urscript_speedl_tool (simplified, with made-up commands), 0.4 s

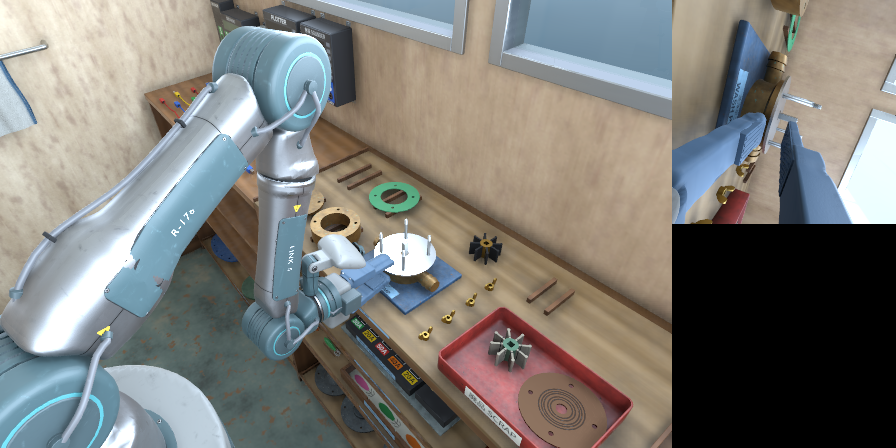R 39 596 599, 75 14 65, 11 -99 9, 22. Base. Camera 676, -5 64 77, 100 8 0

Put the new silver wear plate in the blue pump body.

speedl(in_tool([0.003, 0.148, -0.020, -0.14, 0.00, 0.02]), a=5)
rq_move(192)
set_base([0.000, 0.000, 0.000])
